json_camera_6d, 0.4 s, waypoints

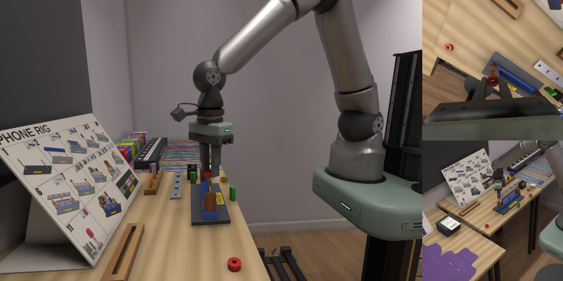R -2 74 582, 1 98 20, -69 -14 71, 25. Base. Camera 1129, -1 -98 -20
{"arm": {"position": [-0.002, 0.074, 0.582], "rotation": [-0.728, 0.141, -0.671, -0.686, -0.139, 0.715], "gripper": 0.025}, "base": [0.000, 0.000, 0.000]}

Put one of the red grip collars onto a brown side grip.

{"arm": {"position": [-0.002, 0.078, 0.583], "rotation": [-0.728, 0.143, -0.670, -0.686, -0.139, 0.715], "gripper": 0.000}, "base": [0.000, 0.000, 0.000]}
